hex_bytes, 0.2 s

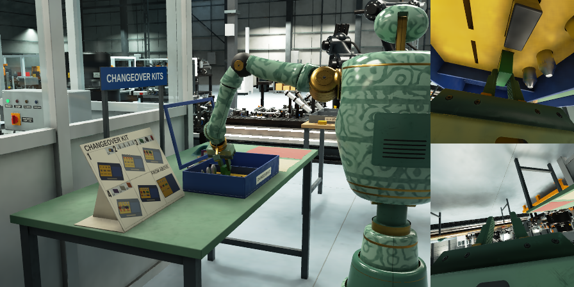R 843 358 1864, -1 64 77, -100 -2 0, 36. L 43 435 1862, 22 85 48, -91 1 41, 22. Base. Camera 504, 0 17 98, 100 1 0

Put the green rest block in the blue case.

800800800800800800AD281980282F800800800FEF800800800
